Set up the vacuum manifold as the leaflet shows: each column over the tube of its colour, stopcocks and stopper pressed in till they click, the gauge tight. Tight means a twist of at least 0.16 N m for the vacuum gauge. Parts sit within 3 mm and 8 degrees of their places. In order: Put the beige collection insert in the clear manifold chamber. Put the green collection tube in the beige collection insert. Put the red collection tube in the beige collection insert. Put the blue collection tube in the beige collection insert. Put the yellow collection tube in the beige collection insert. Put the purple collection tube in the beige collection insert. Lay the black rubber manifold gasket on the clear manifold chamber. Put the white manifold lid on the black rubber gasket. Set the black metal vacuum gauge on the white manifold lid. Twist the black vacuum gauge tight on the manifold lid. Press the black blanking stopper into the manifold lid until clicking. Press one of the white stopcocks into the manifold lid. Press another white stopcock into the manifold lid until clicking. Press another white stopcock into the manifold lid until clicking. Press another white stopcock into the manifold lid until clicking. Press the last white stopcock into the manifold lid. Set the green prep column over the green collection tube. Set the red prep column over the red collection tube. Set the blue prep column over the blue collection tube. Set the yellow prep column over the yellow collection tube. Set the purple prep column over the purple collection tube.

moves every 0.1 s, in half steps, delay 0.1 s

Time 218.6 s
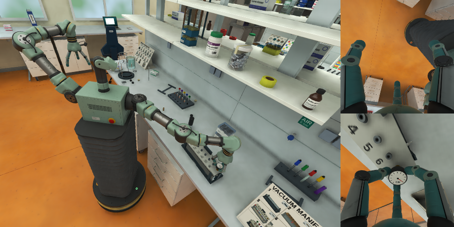C540 R600715380500600500586500449036t500475645i523514646m476513646e532659395 L334632535500600500600500491142t500582647i571459647m429459647e298583476

Rt500504499i494497498m506497498
Rt500499500i501500500m499500500
Rt500498500i502501500m498501500
Rt500497500i502501500m498501500
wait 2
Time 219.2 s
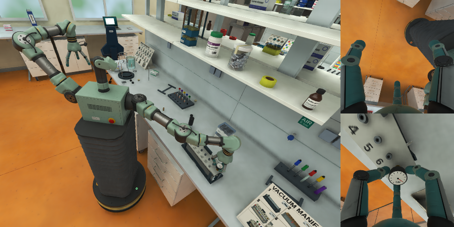C540 R600714380500600500586500449042t500472646i525515646m474514646e532659395 L334632535500600500600500491142t500582647i571459647m429459647e298583476

hold
R498496499500492500500
R498496499500456500500
R496496498500414500500
R496498498500384500500
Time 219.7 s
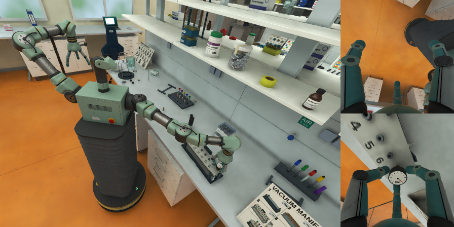C540 R600714380500600500595500470043t500472646i525515646m473514646e532658395 L334632535500600500600500491142t500582647i571459647m429459647e298583476

R497498496500372500500e496496500
R497498496501370498500
R499496497502368501500t500499500i501500500
R499498497500368500500t500498500m500501500
